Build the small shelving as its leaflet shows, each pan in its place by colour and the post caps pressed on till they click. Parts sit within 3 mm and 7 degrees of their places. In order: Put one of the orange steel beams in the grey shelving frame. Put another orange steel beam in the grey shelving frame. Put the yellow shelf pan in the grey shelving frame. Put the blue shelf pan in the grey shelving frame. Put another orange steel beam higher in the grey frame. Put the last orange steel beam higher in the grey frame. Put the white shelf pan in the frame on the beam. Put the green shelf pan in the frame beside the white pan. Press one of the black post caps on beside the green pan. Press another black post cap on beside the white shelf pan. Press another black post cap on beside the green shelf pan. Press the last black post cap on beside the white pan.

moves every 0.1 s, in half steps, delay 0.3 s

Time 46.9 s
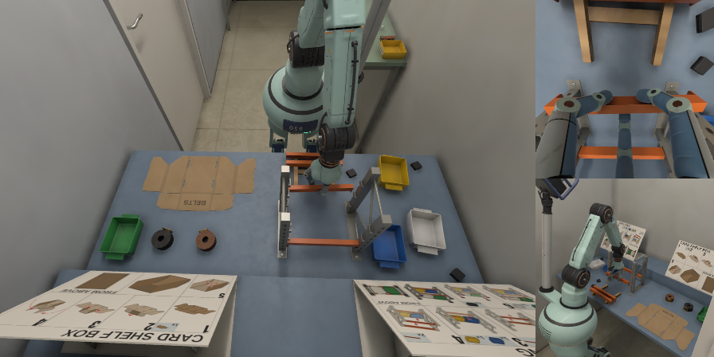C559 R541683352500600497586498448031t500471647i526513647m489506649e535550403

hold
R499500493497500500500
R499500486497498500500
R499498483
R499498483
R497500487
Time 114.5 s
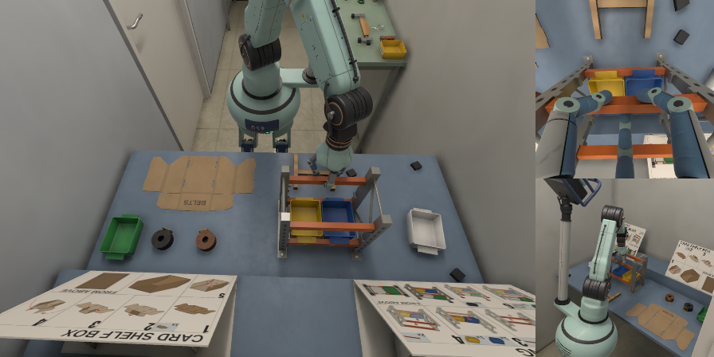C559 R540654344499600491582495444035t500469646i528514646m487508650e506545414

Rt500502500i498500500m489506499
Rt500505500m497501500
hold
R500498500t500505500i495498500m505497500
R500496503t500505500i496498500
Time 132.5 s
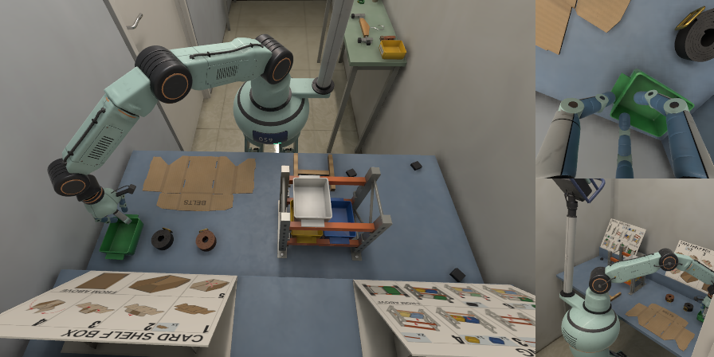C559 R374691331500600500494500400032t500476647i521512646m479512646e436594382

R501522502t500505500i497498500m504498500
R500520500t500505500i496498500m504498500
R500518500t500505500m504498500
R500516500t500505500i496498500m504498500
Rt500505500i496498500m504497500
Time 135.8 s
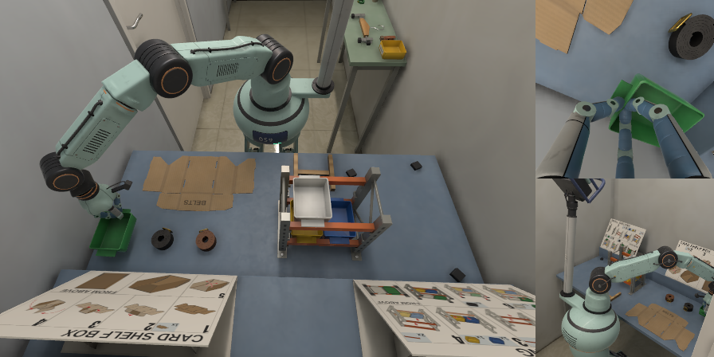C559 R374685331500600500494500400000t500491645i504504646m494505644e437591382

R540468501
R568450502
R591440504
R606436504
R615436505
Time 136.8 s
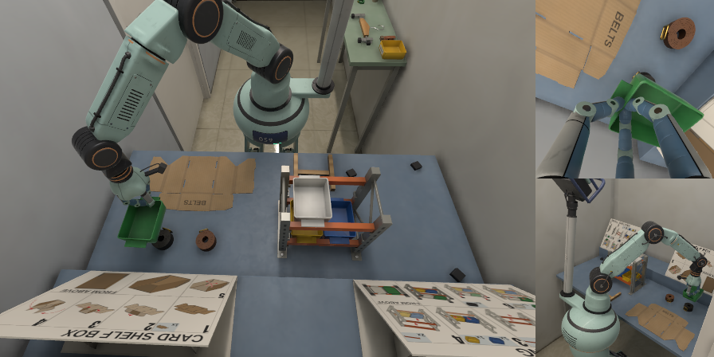C559 R413662333499600498494498400000t500491645i504504646m494505644e464557390

R619440504
R616440504499498498500
R619438504
R617438505
R619438504
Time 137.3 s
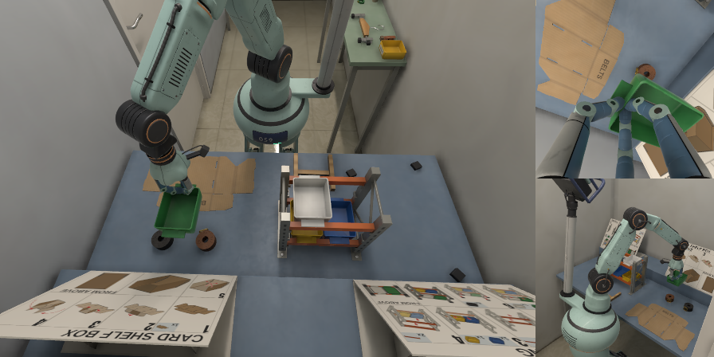C559 R445645335499600498494498400000t500492645i504504646m494505644e484543402

R621440503
R622444504
R627452505499500498500
R627464505
R629478504
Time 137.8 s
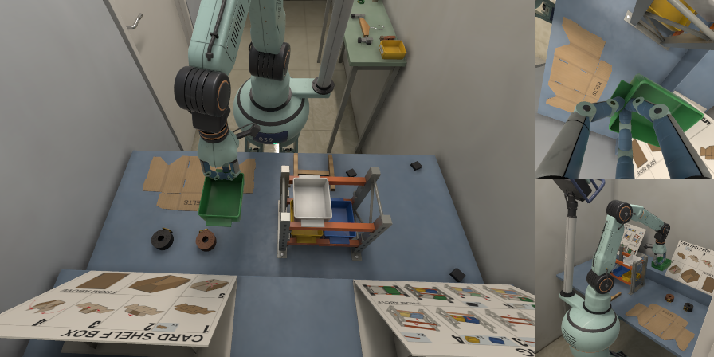C559 R478629336499600498495498400000t500492645i504504646m494505644e496536416

R631492503
R635498504499498496500
R635500504
R633506506
R632516504
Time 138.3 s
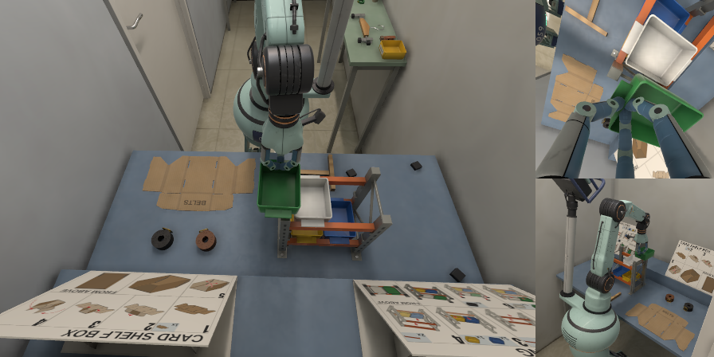C559 R513624338499600497495497400000t500492645i504504646m494505644e500535421

R626524503499500498500
R609532504
R572538503
R534540501
R510526500
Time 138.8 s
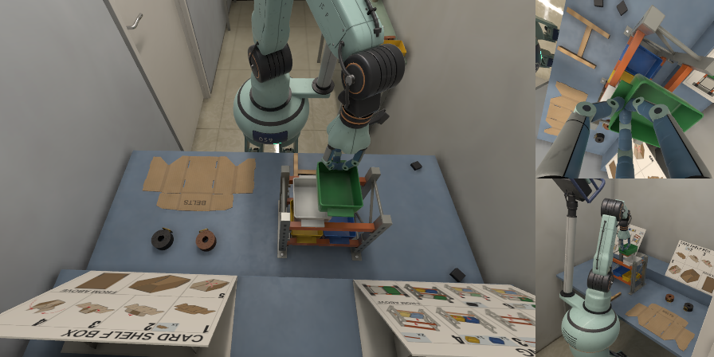C559 R546629339498600496495496400000t500492645i504504646m494505644e507537413

hold
hold
hold
hold
R506502501
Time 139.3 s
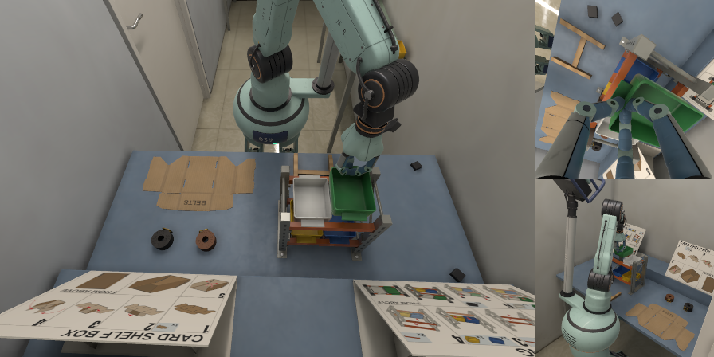C559 R550635340499600496495496400000t500492645i504504646m494505644e510539410

R510506500499498498500
R510512500
R506518501
R503524500
R503530500
R500534500
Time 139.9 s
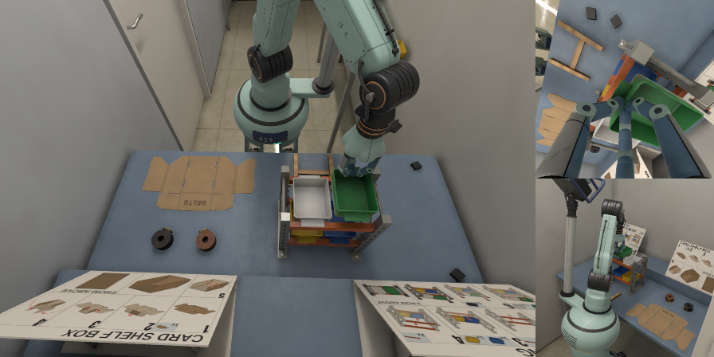C559 R552637339500600496496496400000t500492645i504504646m494505644e510539409

R500532500
R500530500
R500528500
R500520500
R500514500
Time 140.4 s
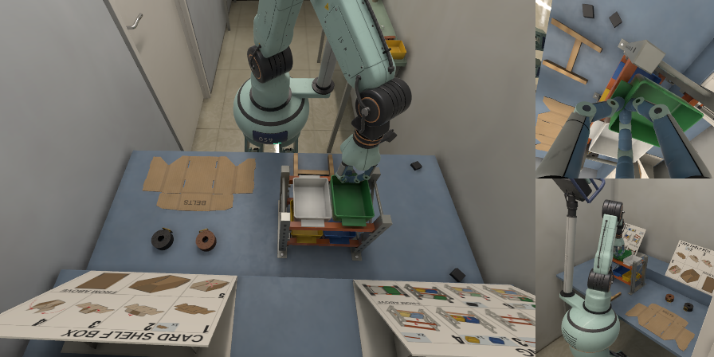C559 R552646339500600496496496400000t500492645i504504646m494505644e512541406

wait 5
Rt500511494i486491490m513492492
R498502501t500499500i499500500m501500500
Rt500498500i502501500m498501500
R500500500t500496500i503502500m497502500
Rt500489500i511506499m491504500
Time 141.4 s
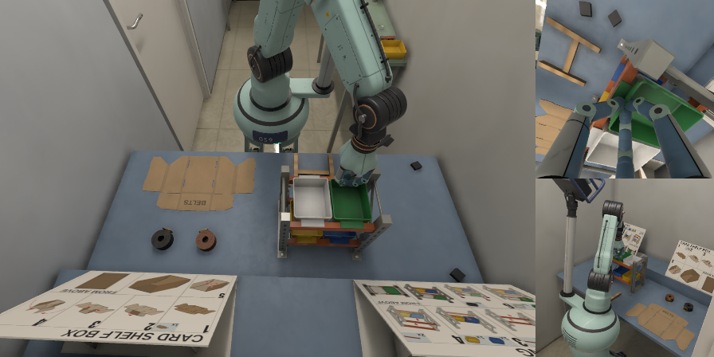C559 R553649339500600495496495400001t500491645i505505646m494505644e513541405

R500498500t500484501i515507500m489505502
Rt500484501i513505500m490504502
Ri507502501
Rt500500501m497501501
Rt500504500
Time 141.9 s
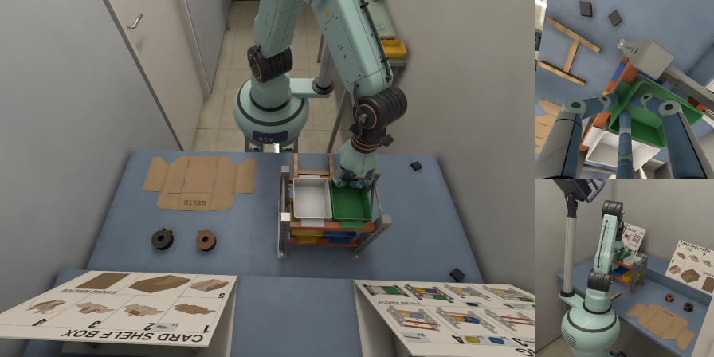C559 R552648339500600496496496400029t500475646i518512646m483511646e513541405

R500498500t500496500i508504500m491505500
R500492500t500488500i513507500m487508500
R500482500i511506500m488507500
R500468500
R504456502500502500500
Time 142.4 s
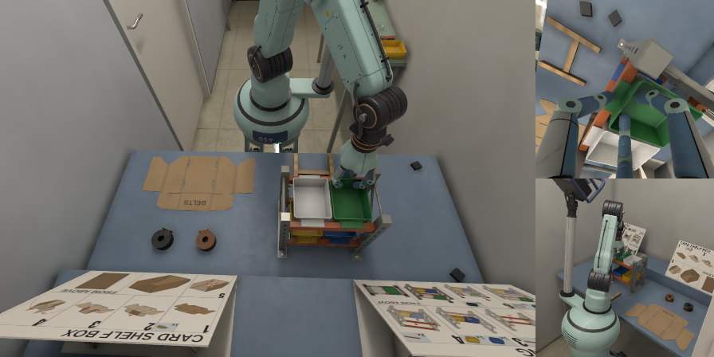C559 R552648339500600496496496400046t500468647i527515647m474515647e513541405

R518442513501508502500
R538440528503518500500
R567454548504532499500
R591480565504542499500
R597512569504544499500
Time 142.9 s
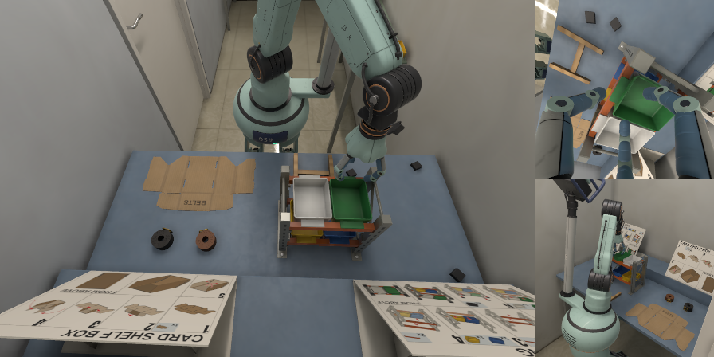C559 R557635343500600496489496401060t500462647i533519647m467519647e511539410

R588544565503542497500
R563582547503530497500
R535612528503518497500
R517626512
R508632507500504497500
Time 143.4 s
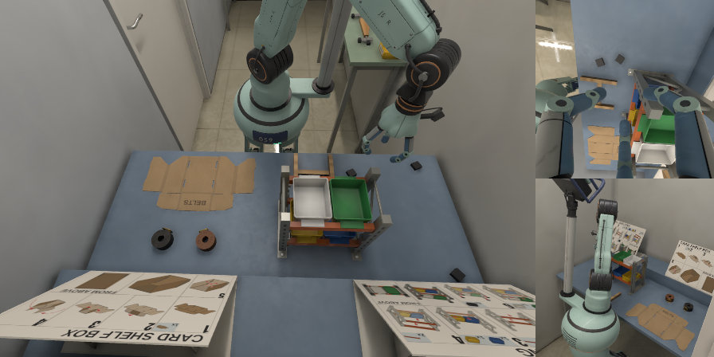C559 R579641359499600499454498411060t500462647i533519647m467519647e520541409

R504630505
R503628503502502499500
R503624503
R503614503499502498500
R501586504
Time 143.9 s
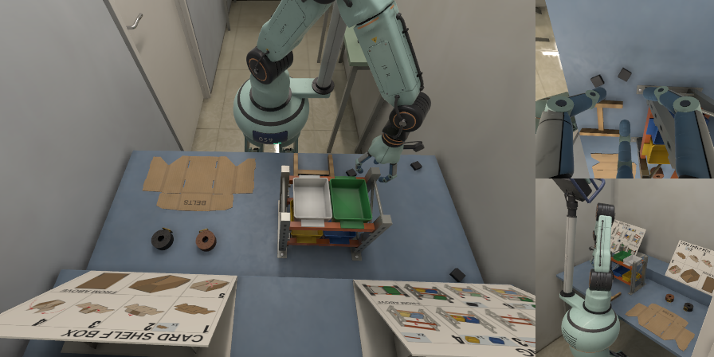C559 R582676361499600501450500413060t500462647i533519647m467519647e534552397

R500556503
R498526501
R497508500
hold
R500500500
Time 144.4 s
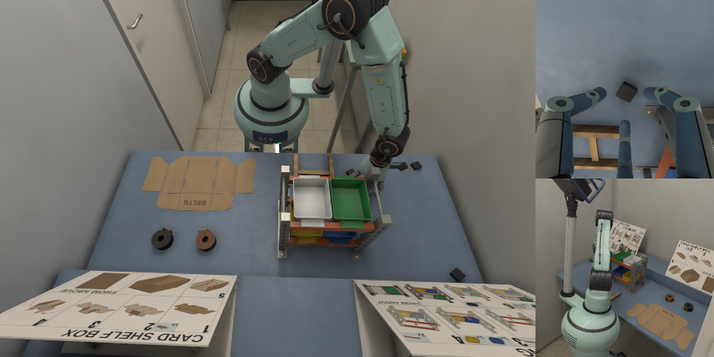C559 R583696362500600500449500414060t500462647i533519647m467519647e543562389

hold
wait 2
R502512499t500505500i495497500m504497500
R503524497500498500500
R503532497t500505500m504497500
R500532497t500505500i495497500m504498500
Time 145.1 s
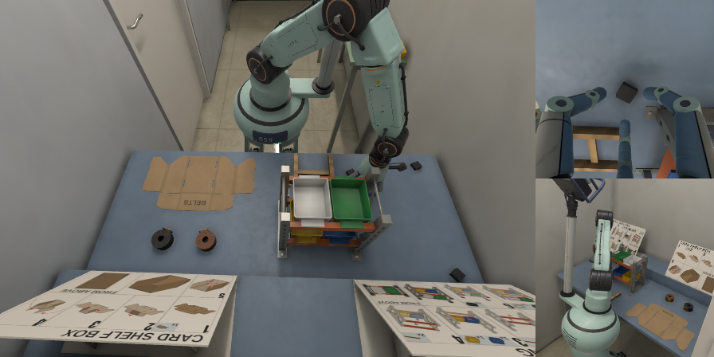C559 R583697362500600500449500414059t500463647i532519647m467519647e543563389

R499528498t500505500i495497500m505498500
R500518500t500505500i495497500m505498500
Rt500505500i495497500m504497500
Rt500505500i495497500m504497500
Rt500505500i495497500m504497500
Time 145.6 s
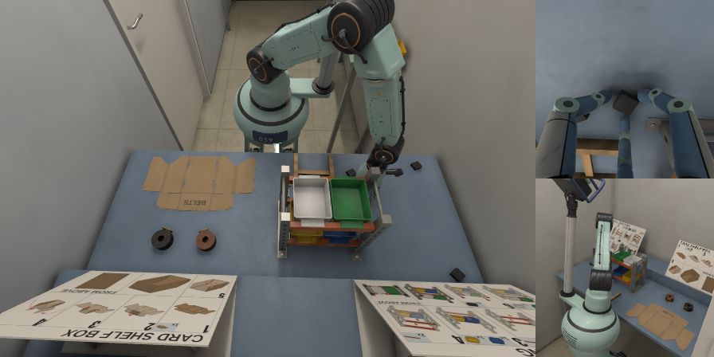C559 R583705361500600500450500413042t500472647i524514647m474515647e546568386

Rt500505500i495497500m505498500
Rt500505500i499500500m500501500
Rt500501500i498499499m502500499
Rt500506497i489494495m511494495
Rt500512494i481489490m519489491
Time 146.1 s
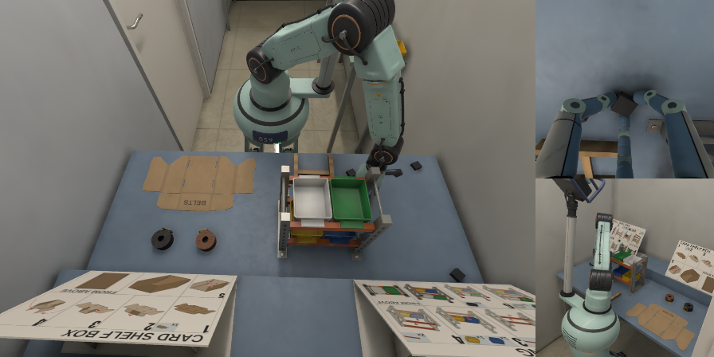C559 R583705361500600500450500413031t500478647i520511648m477513647e546568386

Rt500517491i476487486m524487487
Rt500516492m523488488
Rt500515493i477489487
hold
hold
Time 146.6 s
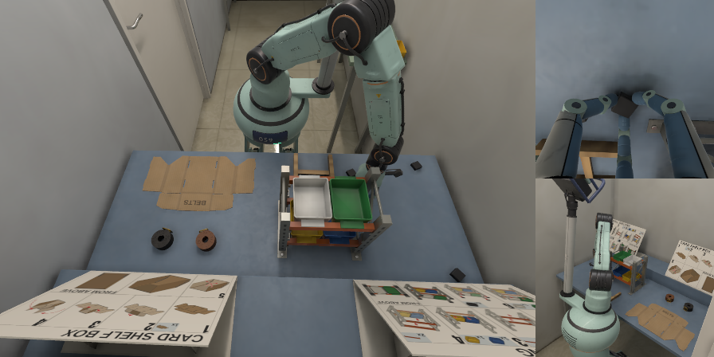C559 R583705361500600500450500413027t500481645i519510646m479511646e546568386

R502494499
R502484499
R500470500
R498460501
R500456500
R500462500
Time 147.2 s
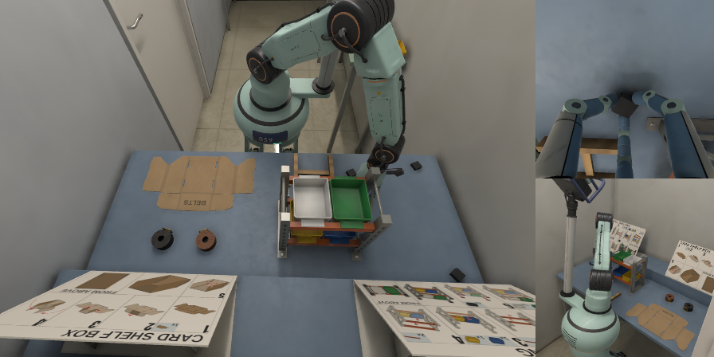C559 R583701361500600500450500413027t500481645i519510646m479511646e545566387

R500474500
R500484500
hold
hold
hold
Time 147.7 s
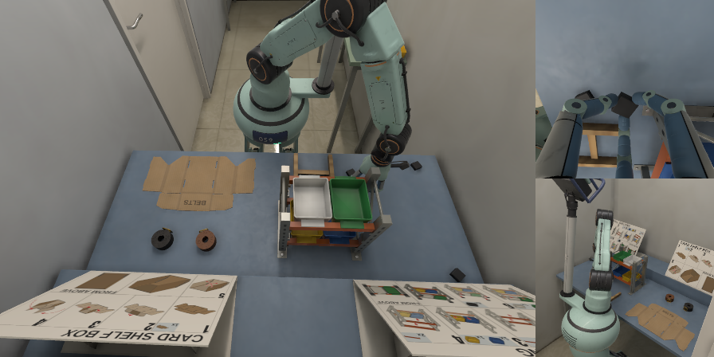C559 R583693361500600500450500413027t500481645i519510646m479511646e541560391

R499478498i476490487m523489488
R499450498500498500500
R497418497
R498396494500498500500
R498382494501496502500
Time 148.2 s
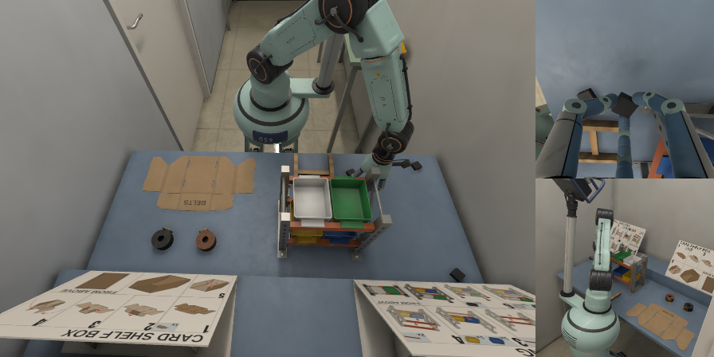C559 R583687361500600500451500413027t500481645i519510646m479511646e539557393

R498374494501496502500
R497370493500494500500
R494372489500492500500
R486376476501482502500m524490488
R475392459500468503500
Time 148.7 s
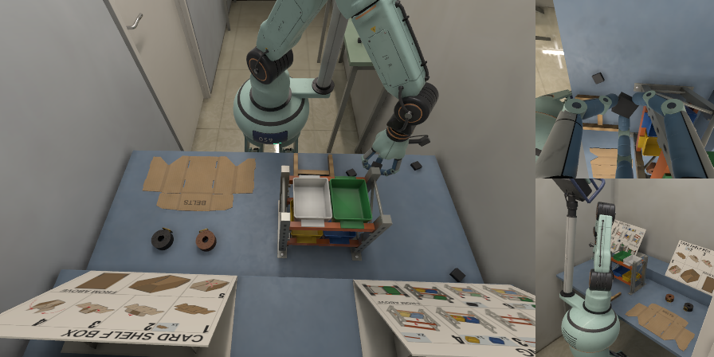C559 R582655360501600499454500411027t500481645i519511646m479511646e526544405

R462424441500454503500
R458460431500448503500
R466492445498458501500
R479512468498476501500
R489518486498490501500
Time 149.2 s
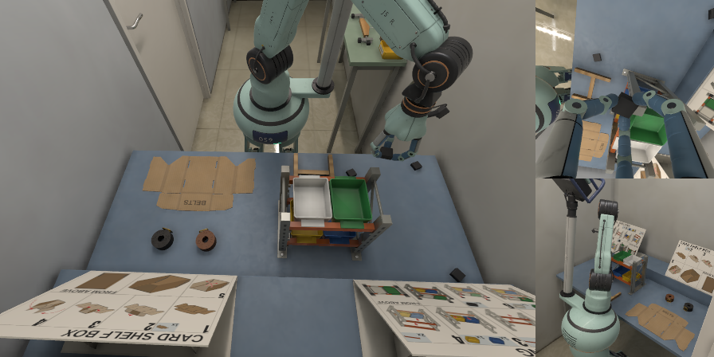C559 R574631348500600499485499401027t500481645i519511646m479512646e518541408

R494516492
R496510495
hold
hold
hold
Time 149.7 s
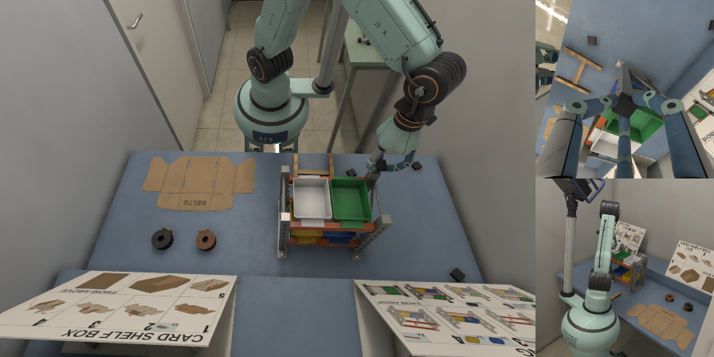C559 R571634343500600499496499400027t500481645i519511646m479512646e518542405

hold
R497500500
R494502499500498500500t500513494i475491487m524490488
R494506499
R499508498
R500512500
R500514500
